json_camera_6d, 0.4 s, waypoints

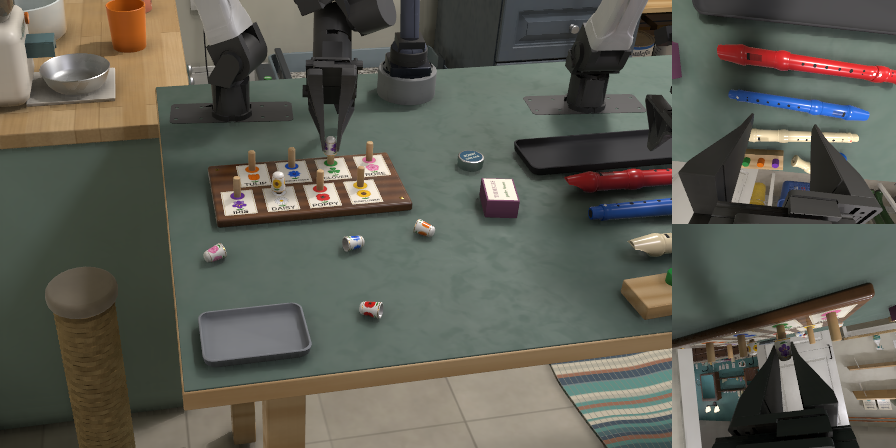R -8 -118 1302, -1 92 -38, 100 2 1, 18. L 458 -109 1195, -7 82 57, 99 1 12, 75. Camera 678, 3 -83 -56
{"right": {"position": [-0.008, -0.118, 1.302], "rotation": [-0.016, 0.380, 0.925, 1.000, 0.017, 0.010], "gripper": 0.018}, "left": {"position": [0.458, -0.109, 1.195], "rotation": [-0.090, -0.578, 0.811, 0.993, 0.007, 0.115], "gripper": 0.075}}

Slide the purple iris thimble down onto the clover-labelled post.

{"right": {"position": [-0.007, -0.109, 1.307], "rotation": [-0.015, 0.378, 0.926, 1.000, 0.016, 0.010], "gripper": 0.017}, "left": {"position": [0.458, -0.109, 1.195], "rotation": [-0.089, -0.578, 0.811, 0.993, 0.008, 0.115], "gripper": 0.075}}
